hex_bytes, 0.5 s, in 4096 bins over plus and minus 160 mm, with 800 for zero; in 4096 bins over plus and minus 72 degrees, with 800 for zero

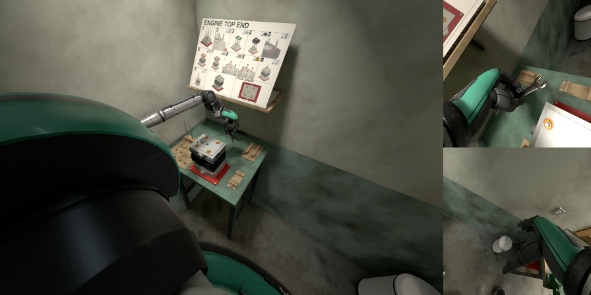R 579 146 -105, 0 100 0, 68 0 73, 96, tips 15 -12 123, 21 106 124, 4 106 125, -13 107 122, -28 104 102. L 40 468 580, -1 100 0, -94 0 -33, 8, tips 15 -36 125, 24 -59 125, 7 -59 125, -10 -43 56, -22 -42 51. Base. Head 43 45. Camera 679, 0 71 71, 100 0 0

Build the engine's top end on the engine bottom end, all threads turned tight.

80080080080080080000080080080080080080080080080080080080080080080099069C8987FD8035B8FFF8008008008008008008027F180C800800800800800800800800800800800
